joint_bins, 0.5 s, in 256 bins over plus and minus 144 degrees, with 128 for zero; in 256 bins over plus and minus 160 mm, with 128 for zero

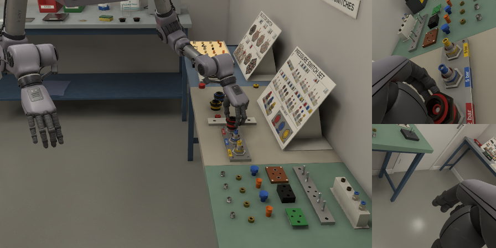R joints -22 12 135 7 -76 9, 350 -300 214, 0 0 -100, 100 0 0, 96, tips 15 -12 123, 26 105 124, 5 106 125, -16 106 122, -40 102 103. L joints -20 21 103 16 -46 6, 370 379 63, 0 1 -100, -100 1 0, 45, tips 15 -16 124, 23 -77 125, 5 -76 125, -12 -41 58, -27 -39 53. Torso joints 694. Base. Camera 1361 -521 781, -72 49 -49, 56 83 1

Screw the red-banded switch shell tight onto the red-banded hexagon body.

128 128 128 128 128 128 255 128 128 128 128 128 128 128 128 128 128 128 128 128 128 128 138 138 119 170 109 67 80 128 128 128 128 128 128 128 128 128 128 127 128 128 127 127 128 128 128 128
